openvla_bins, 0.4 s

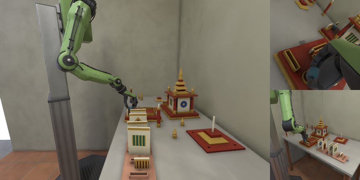R -32 123 878, 5 98 19, 89 -13 45, 25, tips 15 26 124, 23 66 126, 6 67 125, -10 43 56. Base. Camera 354, -3 -98 -19

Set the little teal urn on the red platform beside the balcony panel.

128 137 130 128 128 128 27 128 128 128 128 128 128 128 128 128 128 128 128 128 128 128
